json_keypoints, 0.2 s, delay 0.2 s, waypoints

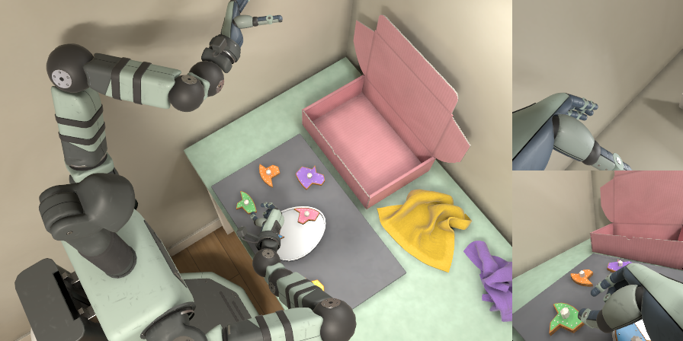R 390 75 83, -14 79 -60, 99 17 0, 13, tips 13 21 104, 13 57 106, 5 36 62, -8 34 55. L 565 246 646, 97 -19 15, -18 -98 -6, 81, tips 13 10 103, 18 -89 104, 3 -89 105, -11 -90 102. Camera 205 -410 1473, 16 39 -91, 85 -52 -8
{"right": {"points": [406.7, -19.4, 155.1, 374.1, 72.1, 82.7, 406.8, 77.6, 82.6], "thumb": [12.7, 20.9, 104.4], "index": [13.0, 57.0, 105.7], "middle": [4.9, 36.3, 62.2], "ring": [-8.3, 33.8, 55.2]}, "left": {"points": [448.9, 268.4, 627.7, 556.0, 196.2, 643.0, 574.4, 294.9, 649.2], "thumb": [12.6, 10.3, 103.3], "index": [17.8, -89.0, 104.3], "middle": [3.3, -89.5, 105.3], "ring": [-10.6, -90.1, 102.1]}}

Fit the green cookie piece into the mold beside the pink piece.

{"right": {"points": [405.7, -14.1, 150.6, 373.3, 77.4, 78.1, 406.4, 82.9, 78.1], "thumb": [12.7, 20.3, 104.6], "index": [12.9, 57.2, 105.7], "middle": [4.8, 36.3, 62.3], "ring": [-8.3, 33.8, 55.3]}, "left": {"points": [448.9, 268.3, 627.6, 556.0, 196.1, 643.0, 574.4, 294.8, 649.2]}}
